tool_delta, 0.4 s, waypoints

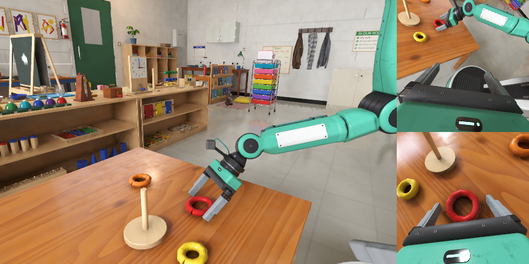R 15 378 549, -64 74 -24, -34 1 94, 110. L 242 179 217, -6 60 80, 93 -26 27, 110. Camera 931, 1 30 95, 100 -3 0

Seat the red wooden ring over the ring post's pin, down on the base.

R500500500500500500460 L500500500500500500500
